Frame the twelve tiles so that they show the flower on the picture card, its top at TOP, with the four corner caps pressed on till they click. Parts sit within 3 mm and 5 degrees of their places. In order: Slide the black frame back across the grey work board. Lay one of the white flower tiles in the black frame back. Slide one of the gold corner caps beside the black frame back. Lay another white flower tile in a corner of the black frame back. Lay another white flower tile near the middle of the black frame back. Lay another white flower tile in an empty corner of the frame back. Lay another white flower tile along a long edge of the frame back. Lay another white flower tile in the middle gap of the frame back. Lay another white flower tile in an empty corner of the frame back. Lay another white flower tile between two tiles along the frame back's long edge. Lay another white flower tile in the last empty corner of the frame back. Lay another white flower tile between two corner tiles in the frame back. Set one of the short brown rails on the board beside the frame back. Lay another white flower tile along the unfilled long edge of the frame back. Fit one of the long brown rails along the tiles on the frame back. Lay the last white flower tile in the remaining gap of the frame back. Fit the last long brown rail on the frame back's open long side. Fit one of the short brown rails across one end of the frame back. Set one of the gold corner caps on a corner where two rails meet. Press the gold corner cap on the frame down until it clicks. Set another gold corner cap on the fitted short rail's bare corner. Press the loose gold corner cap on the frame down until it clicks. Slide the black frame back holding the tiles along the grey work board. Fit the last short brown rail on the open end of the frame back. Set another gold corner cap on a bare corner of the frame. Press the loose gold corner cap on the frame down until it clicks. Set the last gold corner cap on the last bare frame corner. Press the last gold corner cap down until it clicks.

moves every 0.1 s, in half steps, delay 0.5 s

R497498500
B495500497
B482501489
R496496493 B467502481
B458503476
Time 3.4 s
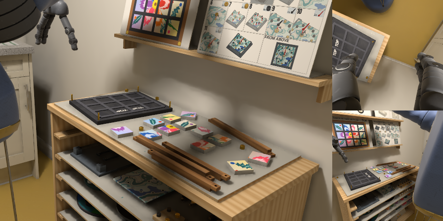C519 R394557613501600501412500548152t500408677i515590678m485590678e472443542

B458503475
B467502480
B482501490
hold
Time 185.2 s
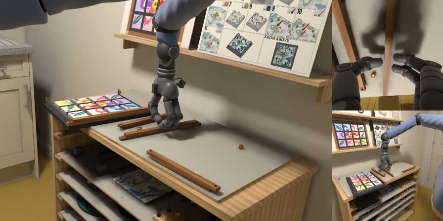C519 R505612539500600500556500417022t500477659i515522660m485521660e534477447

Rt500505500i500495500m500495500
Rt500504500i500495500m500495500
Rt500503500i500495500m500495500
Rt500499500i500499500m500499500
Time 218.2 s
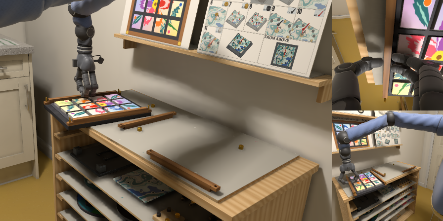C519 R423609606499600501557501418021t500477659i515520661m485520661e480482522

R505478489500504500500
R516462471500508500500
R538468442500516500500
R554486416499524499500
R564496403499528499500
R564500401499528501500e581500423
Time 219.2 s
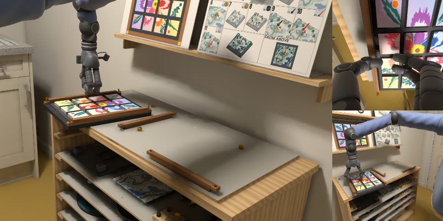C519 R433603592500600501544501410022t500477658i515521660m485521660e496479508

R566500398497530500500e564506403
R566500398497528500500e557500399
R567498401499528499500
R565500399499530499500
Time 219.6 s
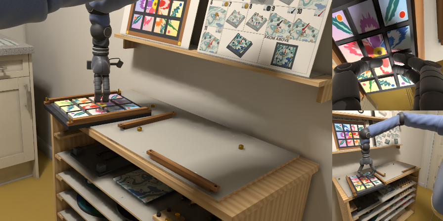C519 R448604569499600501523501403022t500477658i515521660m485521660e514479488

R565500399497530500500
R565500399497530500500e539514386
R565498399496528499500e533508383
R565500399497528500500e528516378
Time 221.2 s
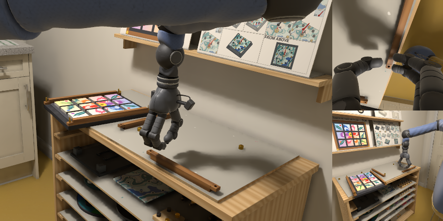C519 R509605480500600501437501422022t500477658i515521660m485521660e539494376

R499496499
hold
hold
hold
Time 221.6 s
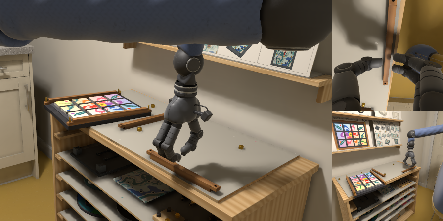C519 R517606467500600500428500431022t500477658i515521660m485521660e536499364

hold
hold
hold
hold
R496498502
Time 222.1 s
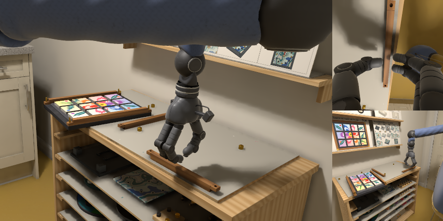C519 R518606467500600500428500431022t500477658i515521660m485521660e536499364

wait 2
R499496499
R499498499
R500510497501502501500
R500524497
R500526497
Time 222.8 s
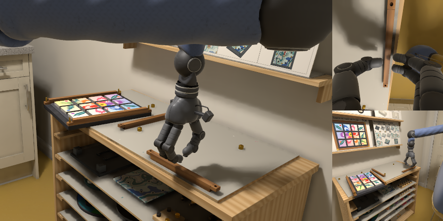C519 R517606467500600500428500431022t500477658i515521660m485521660e536498365

R499522499
R497516500
R497510500e500496497
Re499498499
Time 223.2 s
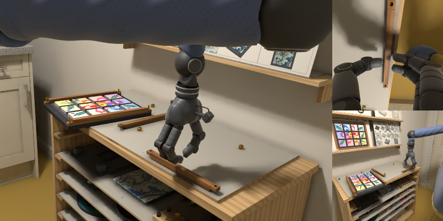C519 R518608467499600500427500432022t500477658i515521660m485521660e536500364

hold
hold
Rt500505500i500496500m500496500
Rt500506500i500495500m500495500
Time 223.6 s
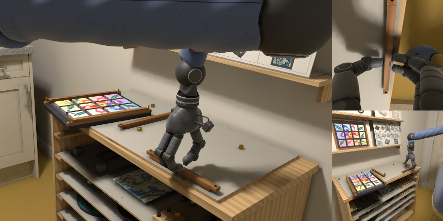C519 R518613466499600500427499432022t500477658i515521660m485521660e537500365

hold
Rt500504500i500495500m500495500
Rt500503500i500495500m500495500
Rt500498500i500499500m500499500
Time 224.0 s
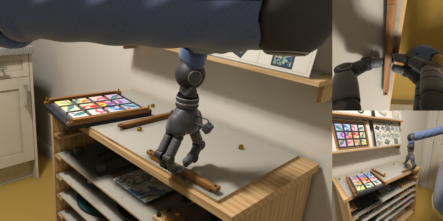C519 R518613466499600500427500432021t500477658i515521660m485521660e537500365

Rt500502497i500498498m500498498
R497500500t500505496i500496497m500496497
Rt500508495i500494496m500494496
Ri500494497m500494497
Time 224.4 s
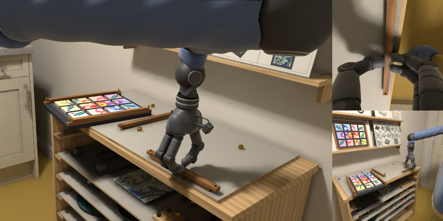C519 R518613466499600500427500432011t500483659i515516660m485516660e537500365

R497496500t500509496i500493497m500493497
R497494500
hold
Rt500509495
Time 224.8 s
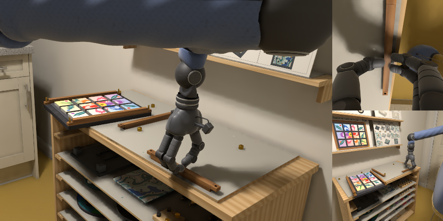C519 R518613467499600500427500432011t500482658i515516660m485516660e537500365

R497496497
hold
R497496500
R497492503
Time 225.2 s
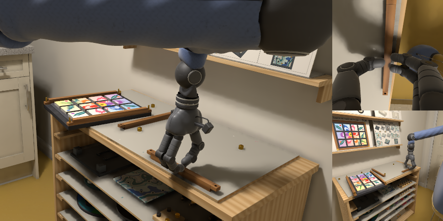C519 R518613467499600500427500432011t500482659i515515660m485515660e537500365

R496468507
R491444519
R480446550500502500500
R470462584e521458591
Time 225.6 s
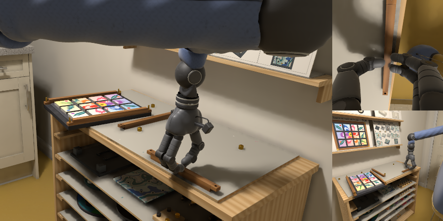C519 R518613466499600500427500432011t500482659i515515660m485515660e536500365

R465480607499504499500e523454621
R461492617e518462632
R458496620500504500500e511472634
R459494619e504480630
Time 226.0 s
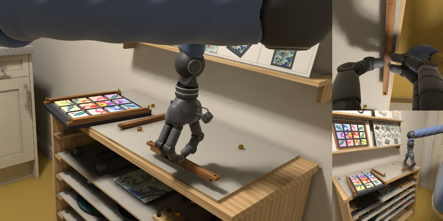C519 R516604472500600501427500432011t500482659i515515660m485515660e538496370

R459496616501502501500e496486626
R459496616503504500500e491488621
R459496619e485492621
R459496619503504500500e479496618
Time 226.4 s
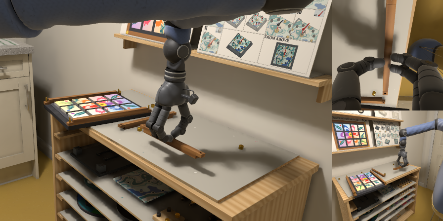C519 R508602498500600500425500434011t500482659i515515660m485515660e541487401

R459496619e474496615
R461496617501504499500
R459494619
R459496616501502501500
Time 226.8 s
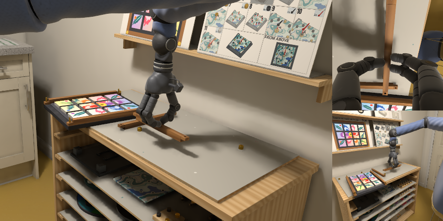C519 R500602524500600500423500436011t500482659i515515660m485515660e539483430

R461496617503504500500e454508607
R462496618501504499500e448502605
R459496619501504499500e442508605
R459496619e439512599
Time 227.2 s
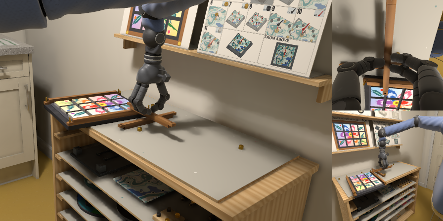C519 R491602551500600499421500438011t500482659i515515660m485515660e531482457

R462496616503502500500e435512595
R465496607503504500500e433510588
R473496579e444496565
R482494551e455482545
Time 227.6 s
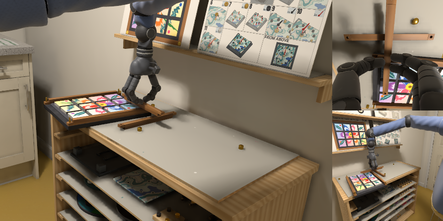C519 R482602577499600499420499440011t500482659i515515660m485515660e519483482

R492494526
R496496513
hold
R497496500501500499500
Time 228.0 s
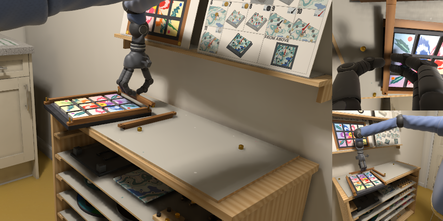C519 R475602600499600499418499442011t500482659i515515660m485515660e505483501

R497496500
hold
hold
hold
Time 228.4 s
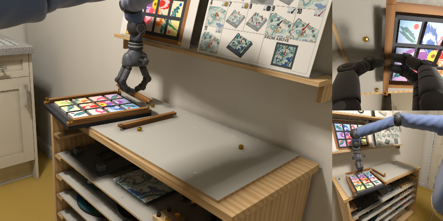C519 R474601604499600500418499442011t500482659i515515660m485515660e501481504

hold
hold
hold
R497496497
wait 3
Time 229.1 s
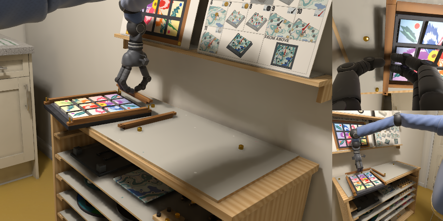C519 R474601604500600500419500442011t500482659i515515660m485515660e501481504

R496500496500502500500t500509493i500493497m500493497
R496502493501502499500
R497504494
R497506497
R497506500
R499504501
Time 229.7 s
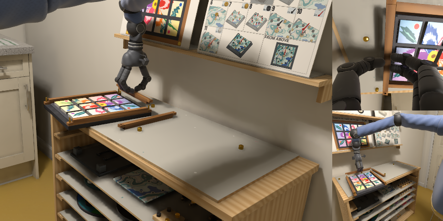C519 R474602604500600500418500443011t500482659i515515660m485515660e501481504

R499502499
R498500496
R496498496
R493500499
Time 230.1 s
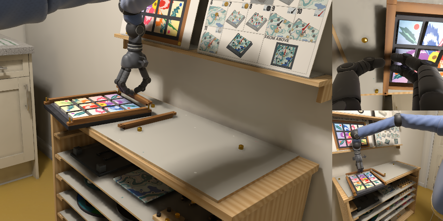C519 R474603603500600501418501443011t500483658i515516660m485516660e502482503

R496500502
R497500503
R499500501
R499500499
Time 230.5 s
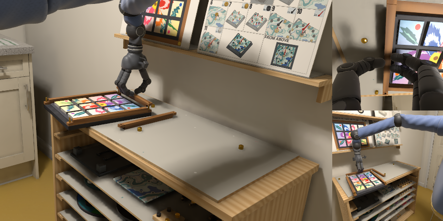C519 R474604603500600501418501443011t500483658i515516660m485516660e502482503

R500500497
Rt500509495
hold
hold
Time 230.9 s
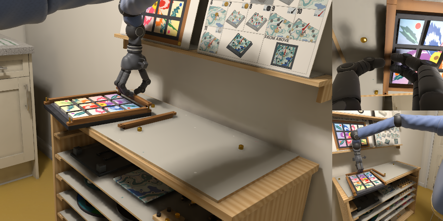C519 R473605604500600501418501443011t500483658i515516660m485516660e502483504

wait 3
R500502500497500506500
R501504501497500511500
R501506501499500510500
hold
R501500499t500508496i500492496m500492496
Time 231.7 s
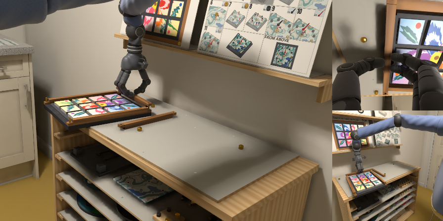C519 R473605604500600501418501443011t500483658i515516660m485516660e502483504

R503502497
R501506496
R500508497499502499500
R500508500497502497500
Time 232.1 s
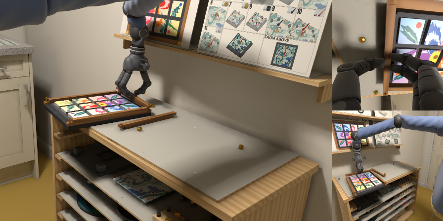C519 R474606604494600500418495443011t500483658i515516660m485516660e503485503

R497508500497500497500
hold
R499504499
hold
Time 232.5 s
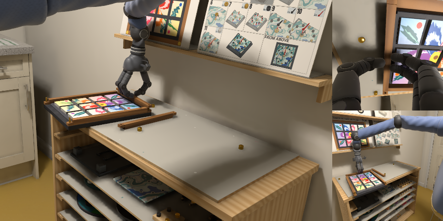C519 R474607604494600500418495443011t500483658i515516660m485516660e503486503

hold
R501502499
R503500497
hold
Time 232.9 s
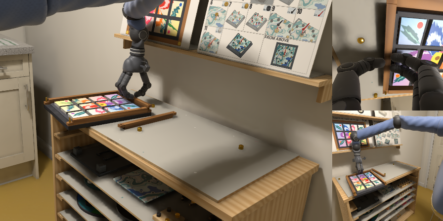C519 R474608604495600498418495443011t500483658i515516660m485516660e502486505

hold
R501500501
R499500504
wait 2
R500502500
R499504499
hold
